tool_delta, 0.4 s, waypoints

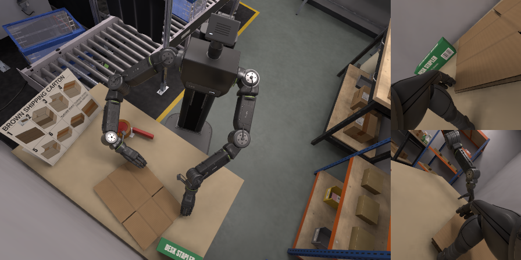R -111 1161 411, 33 93 -18, 82 -38 -43, 81, tips 13 -10 102, 18 89 104, 3 89 105, -10 90 102, -23 87 86. L 155 1178 191, 8 100 -5, 25 3 97, 81, tips 13 11 103, 17 -87 105, 3 -90 105, -11 -90 102, -24 -88 86. Base. Camera 1972, 16 87 47, 98 -18 0

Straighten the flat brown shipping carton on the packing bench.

R530493497499500500491t497506501i500500500m500500500r500500500l500501500 L496544502498500502491t500500500i503512503m500500500 B500500500
